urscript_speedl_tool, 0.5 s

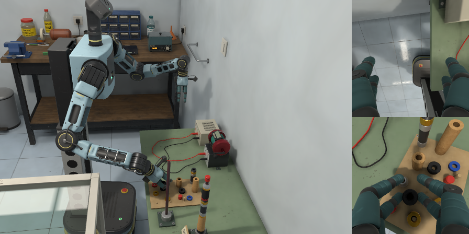R 2 1010 1087, 53 77 36, 56 1 -83, 20, tips 19 -18 131, 19 18 131, -19 19 131, -19 -20 131. L 78 880 1713, 0 100 0, 4 0 -100, 112, tips 19 66 131, 19 -66 131, -19 -66 131, -19 66 131. Base. Camera 1810, 3 52 85, 100 -5 0

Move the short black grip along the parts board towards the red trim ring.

speedl(in_tool([0.000, 0.000, 0.000, 0.00, 0.00, 0.00]), a=5) # right
rq_move(169) # right
set_thumb([0.000, -0.018, 0.000]) # right
set_index([0.000, 0.018, 0.000]) # right
set_middle([0.000, 0.021, 0.000]) # right
set_ring([0.000, -0.016, 0.000]) # right
speedl(in_tool([0.000, 0.000, 0.000, 0.00, 0.00, 0.00]), a=5) # left
rq_move(0) # left
set_thumb([0.000, 0.000, 0.000]) # left
set_index([0.000, 0.000, 0.000]) # left
set_middle([0.000, 0.000, 0.000]) # left
set_ring([0.000, 0.000, 0.000]) # left
set_base([0.000, 0.000, 0.000])
